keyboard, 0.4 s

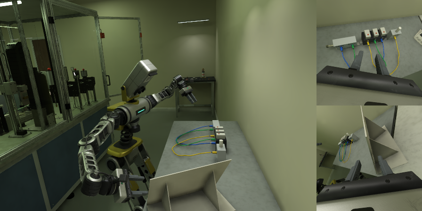R -98 522 699, 76 44 48, 24 50 -83, 50. L 242 398 1490, 51 77 -39, -60 0 -80, 36. Base. Camera 704, -2 27 96, 100 7 0

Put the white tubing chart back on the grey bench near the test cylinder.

R> d2 f22 s8 i1 q1
